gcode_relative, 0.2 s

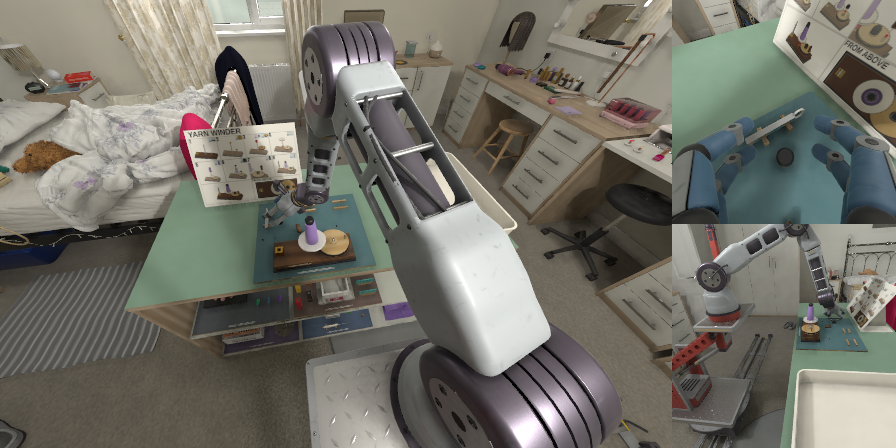R 869 301 850, 38 64 -67, 86 -51 0, 66, tips 18 -41 146, 18 41 146, -18 41 147, -18 -41 146. Base. Head -10 49. Camera 248 176 1456, 65 -11 -75, -17 -98 0

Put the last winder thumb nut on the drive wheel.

G91 G1 X0.4 Y-0.1 Z-1.7 A-0.1 B0.0 C0.4 S65.8
